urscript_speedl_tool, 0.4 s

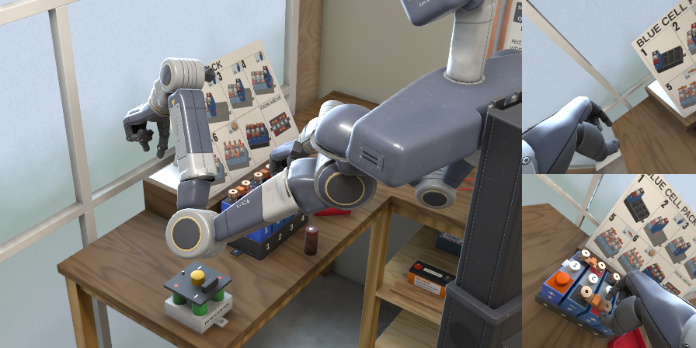R 68 941 1489, 0 100 0, -80 0 60, 13, tips 14 28 124, 16 67 125, 6 44 73, -10 40 65, -22 39 59. L -223 761 1343, 0 100 0, 78 0 -62, 14, tips 15 -26 125, 15 -67 125, 6 -44 74, -10 -40 66, -22 -39 59. Base. Camera 1085, 1 52 85, 100 -1 0

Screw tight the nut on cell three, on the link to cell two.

speedl(in_tool([0.000, 0.000, 0.000, 0.00, 0.00, 0.00]), a=5) # right
rq_move(255) # right
set_thumb([0.002, 0.022, -0.006]) # right
set_index([0.001, -0.034, -0.007]) # right
set_middle([0.000, -0.001, -0.006]) # right
set_ring([0.000, 0.000, -0.008]) # right
set_little([0.001, 0.000, -0.004]) # right
speedl(in_tool([0.000, 0.000, 0.000, 0.00, 0.00, 0.00]), a=5) # left
rq_move(219) # left
set_thumb([0.000, 0.000, 0.000]) # left
set_index([0.000, 0.000, 0.000]) # left
set_middle([0.000, 0.000, 0.000]) # left
set_ring([0.000, 0.000, 0.000]) # left
set_little([0.000, 0.000, 0.000]) # left
set_base([0.000, 0.000, 0.000])
